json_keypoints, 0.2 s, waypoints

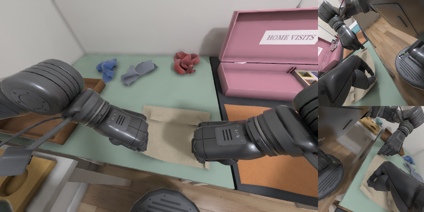R 334 -59 817, -3 0 -100, 0 100 0, 0, tips 10 43 125, 18 48 125, 6 45 63, -10 43 56, -22 42 51. L 333 115 818, -3 0 -100, 0 100 0, 0, tips 16 -40 123, 16 -54 124, 6 -45 62, -11 -43 56, -22 -42 51. Base. Head 12 32. Camera 260 18 1116, 59 17 -79, 19 -98 -7
{"right": {"points": [336.9, -58.6, 936.8, 333.8, -68.8, 816.9, 333.8, -48.8, 816.9], "thumb": [9.7, 42.9, 124.8], "index": [17.7, 47.8, 124.6], "middle": [6.4, 45.1, 63.2], "ring": [-10.1, 42.5, 55.9], "little": [-21.7, 41.6, 51.0]}, "left": {"points": [335.7, 115.5, 938.1, 332.6, 125.4, 818.2, 332.6, 105.4, 818.2], "thumb": [15.8, -40.0, 122.7], "index": [16.5, -53.8, 123.9], "middle": [6.4, -44.9, 62.4], "ring": [-10.5, -42.8, 56.4], "little": [-22.0, -41.7, 51.2]}, "base": [0.0, 0.0, 0.000], "head": [0.202, 0.550]}

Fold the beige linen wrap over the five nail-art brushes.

{"right": {"points": [345.8, -58.7, 949.1, 339.3, -68.7, 829.3, 339.3, -48.7, 829.3], "thumb": [15.9, 55.4, 119.8], "index": [18.9, 38.7, 119.7], "middle": [6.4, 44.6, 64.1], "ring": [-10.1, 43.0, 56.9], "little": [-21.3, 41.4, 51.2]}, "left": {"points": [344.3, 116.3, 950.3, 337.7, 125.5, 830.4, 337.7, 105.4, 830.6], "thumb": [17.8, -55.7, 116.5], "index": [19.5, -38.7, 116.7], "middle": [6.4, -45.0, 62.4], "ring": [-10.7, -43.0, 56.1], "little": [-21.5, -41.7, 51.2]}, "base": [-0.1, -0.1, 0.000]}
